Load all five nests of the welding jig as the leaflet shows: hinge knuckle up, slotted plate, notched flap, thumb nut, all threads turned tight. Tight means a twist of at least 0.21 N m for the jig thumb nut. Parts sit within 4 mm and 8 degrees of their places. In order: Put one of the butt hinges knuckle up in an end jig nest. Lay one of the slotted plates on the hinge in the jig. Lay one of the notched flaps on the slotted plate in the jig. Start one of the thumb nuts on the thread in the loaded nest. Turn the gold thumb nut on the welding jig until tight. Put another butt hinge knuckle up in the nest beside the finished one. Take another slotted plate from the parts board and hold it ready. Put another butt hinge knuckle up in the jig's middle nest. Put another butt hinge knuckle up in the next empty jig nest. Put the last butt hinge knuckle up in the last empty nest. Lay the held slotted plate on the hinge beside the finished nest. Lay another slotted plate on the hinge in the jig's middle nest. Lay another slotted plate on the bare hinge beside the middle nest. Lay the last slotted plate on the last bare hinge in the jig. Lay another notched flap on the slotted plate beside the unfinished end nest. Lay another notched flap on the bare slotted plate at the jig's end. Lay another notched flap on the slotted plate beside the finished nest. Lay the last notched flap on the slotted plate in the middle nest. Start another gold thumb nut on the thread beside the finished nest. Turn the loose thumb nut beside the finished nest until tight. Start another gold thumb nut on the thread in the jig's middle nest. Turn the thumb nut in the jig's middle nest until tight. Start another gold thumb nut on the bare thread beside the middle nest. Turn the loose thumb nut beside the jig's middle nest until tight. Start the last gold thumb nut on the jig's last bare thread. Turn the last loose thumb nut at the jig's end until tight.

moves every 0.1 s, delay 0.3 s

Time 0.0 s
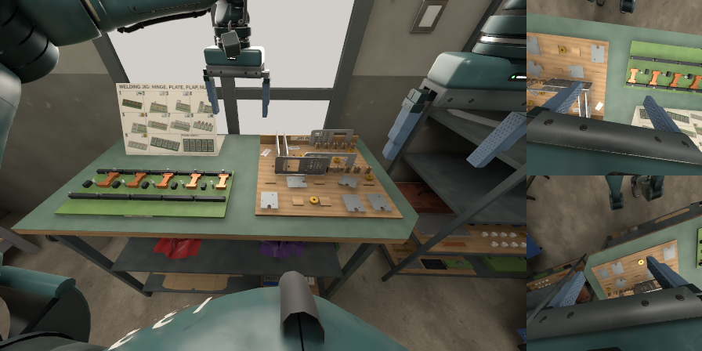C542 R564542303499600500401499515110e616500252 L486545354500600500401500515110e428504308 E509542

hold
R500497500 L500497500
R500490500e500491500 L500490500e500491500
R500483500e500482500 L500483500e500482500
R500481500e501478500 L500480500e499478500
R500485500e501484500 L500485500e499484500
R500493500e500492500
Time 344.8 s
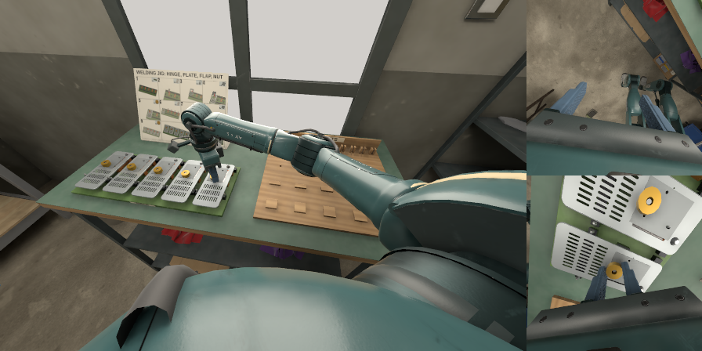C546 R460612355501600500475501597027e528568328 L395573258500600500593500538094e372532187 E475546

R501501501500559500500
R501501501500559500500
R501501501500559500500e499503498
R501501501500559500500
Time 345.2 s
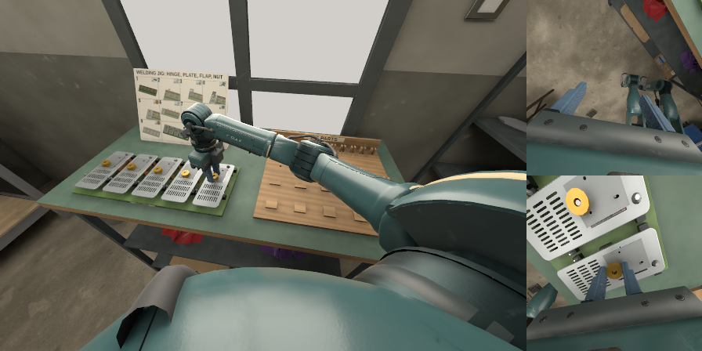C546 R459612355500600500556500583027e527572326 L395573258500600500593500538094e372532187 E475546

R501501501500559500500e500498501
R501501501500559500500
R501501501500559500500e501498501
R501501501501560500500
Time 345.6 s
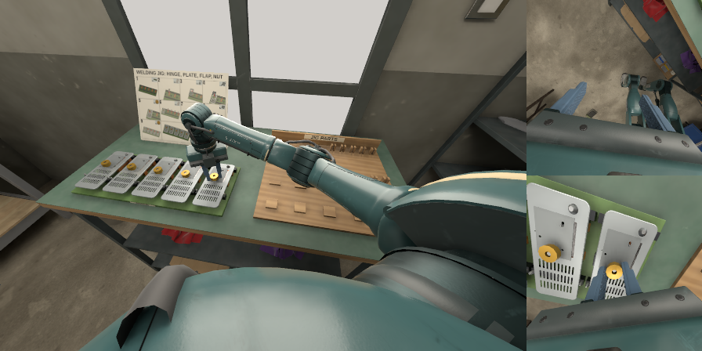C546 R460612355501600501599499513027e526573325 L395573258500600500593500538094e372532188 E475546

R501501501501560500500e501498501
R500501501500555500500
R500501501500535501500
R500501501501514501500
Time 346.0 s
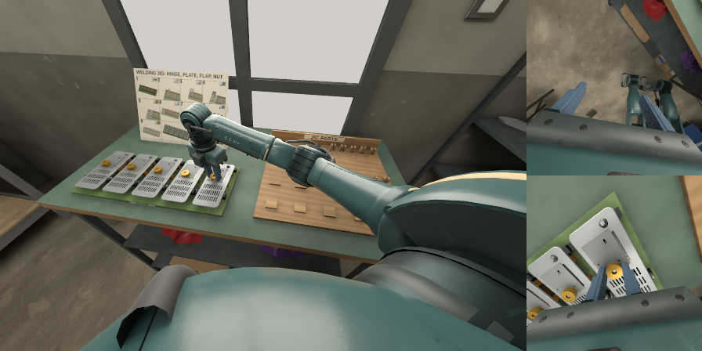C546 R460612355502600501575499433027e526573325 L395573258500600500593500538094e372532188 E475546

hold
hold
R500501501500500500510
R500501501500500500509
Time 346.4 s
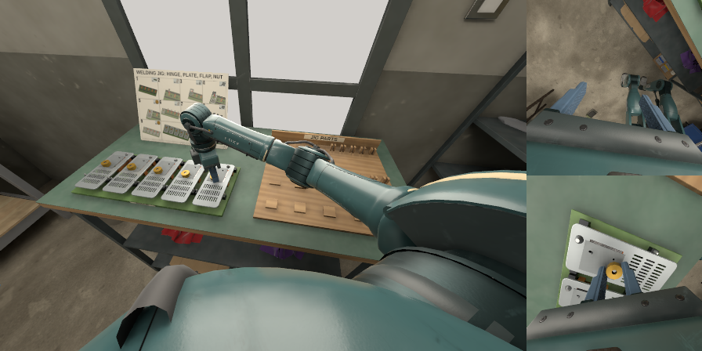C546 R460612355502600500541499409027e525573325 L395573258500600500593500538094e372532188 E475546

hold
hold
R500500500500495500500
R500500500500476500500
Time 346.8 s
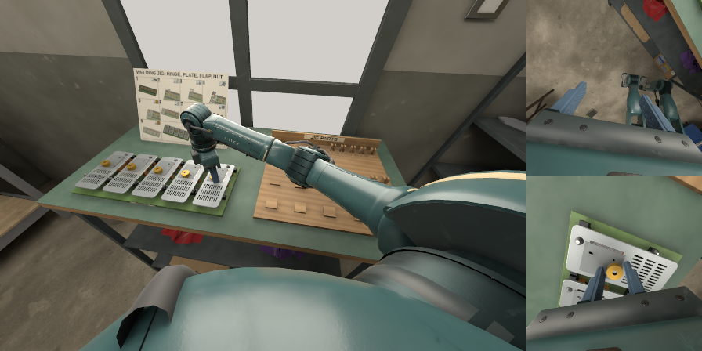C546 R460612355503600500540499408036e525573325 L395573258500600500593500538094e372532187 E475546

R500500500500455500500
R500499500500443500500
R499499500500441500500
R499500500500441500500
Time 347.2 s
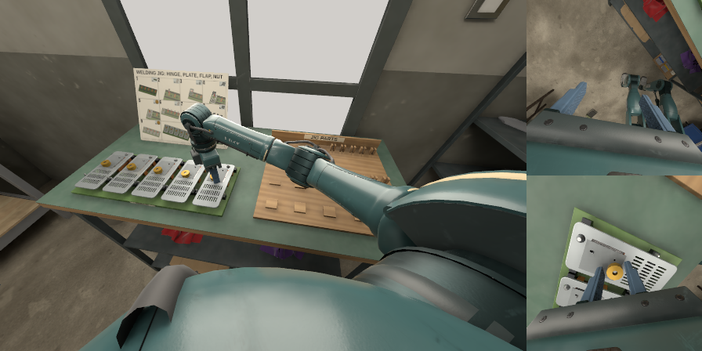C546 R460613355502600500560499420036e526572326 L395573258500600500593500538094e372532187 E475546

R499500500500441500500
R500500499500441500500
R500500499500441500500
R500500500500441500500
